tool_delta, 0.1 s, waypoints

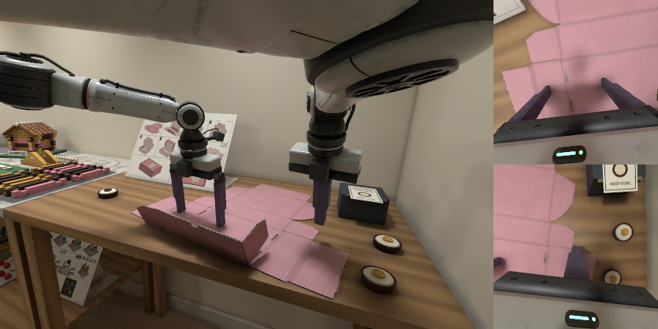R 173 236 490, 13 96 25, 86 2 -52, 0. L -113 285 586, 6 99 9, 85 0 -52, 128. Base. Camera 301, 1 24 97, 100 -4 0

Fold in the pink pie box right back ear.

R509503524499503500500 L497499516500499501501 B501500500
